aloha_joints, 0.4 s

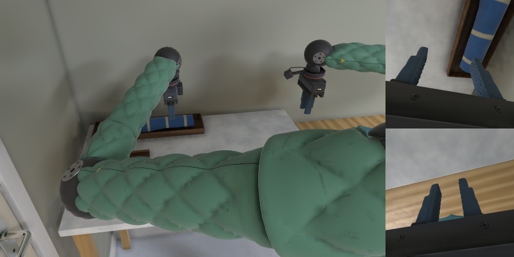R joints 67 36 -78 100 -109 91 -21, 777 -110 153, 0 0 -100, 99 -13 0, 28. L joints 51 45 -48 88 58 -90 -66, 889 373 155, 17 -2 -98, 98 -11 18, 64. Torso joints 847. Base. Camera -28 496 714, 80 -18 -57, -23 -97 -2
[0.886, 0.778, -0.837, 1.540, 1.012, -1.576, -1.147, 0.59, 1.171, 0.633, -1.353, 1.747, -1.899, 1.595, -0.367, 0.26, 0.847, 0.000, 0.000, 0.000]

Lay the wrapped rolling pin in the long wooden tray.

done
